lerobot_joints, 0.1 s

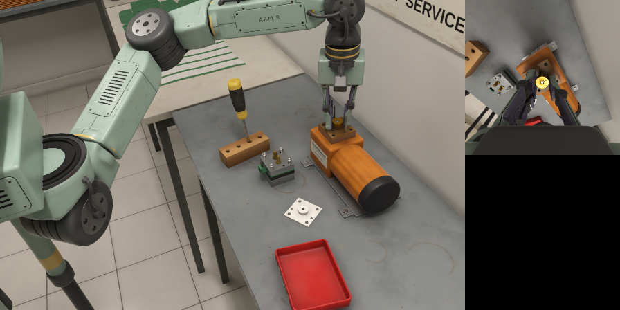R joints -51 113 86 82 -112 -96 -90, 779 70 134, 1 0 -100, 84 -54 0, 22. Torso joints 617. Base. Camera 375 -552 665, 19 74 -64, 93 -34 -11
{"j1.pos": -51.2, "j2.pos": 112.5, "j3.pos": 86.1, "j4.pos": 82.3, "j5.pos": -111.6, "j6.pos": -96.4, "j7.pos": -90.5, "grip.pos": 18, "t1.pos": 617.1, "forward.pos": 0.0, "left.pos": 0.0, "turn_left.pos": 0.0}

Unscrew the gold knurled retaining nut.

{"j1.pos": -51.1, "j2.pos": 112.5, "j3.pos": 86.3, "j4.pos": 82.3, "j5.pos": -111.6, "j6.pos": -96.3, "j7.pos": -106.0, "grip.pos": 0, "t1.pos": 618.4, "forward.pos": 0.1, "left.pos": 0.0, "turn_left.pos": 0.0}
